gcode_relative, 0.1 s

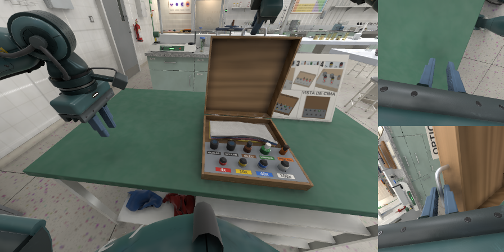R 704 -169 1160, 70 -1 -71, -71 0 -70, 13. L 352 258 954, 9 1 -100, -100 2 -9, 24. Base. Head 6 40. Camera 114 8 1182, 76 8 -64, 10 -100 0

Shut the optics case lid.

T1 G91 G1 X0.0 Y0.0 Z0.0 A0.0 B0.0 C0.0 S9.9
